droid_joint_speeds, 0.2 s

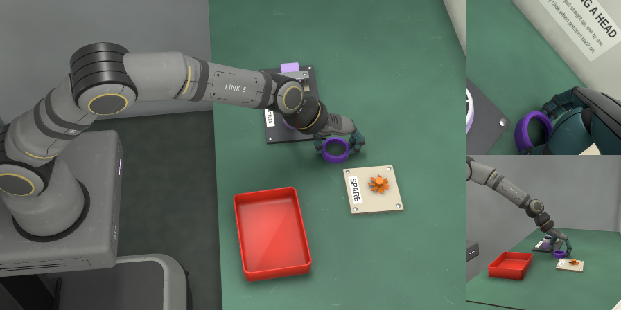R joints 7 38 20 90 -46 21 44, 618 78 14, 2 0 -100, 100 0 2, 45, tips 13 9 105, 18 66 105, 3 67 105. Torso joints 441. Camera 439 -635 979, -2 60 -80, 100 -6 -7

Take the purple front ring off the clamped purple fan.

[0.00, 0.00, 0.00, 0.00, 0.00, 0.01, 0.00, 0.44, -0.010, -0.104, 0.020, 0.003, 0.075, 0.015, -0.001, 0.044, 0.010, 0.000]
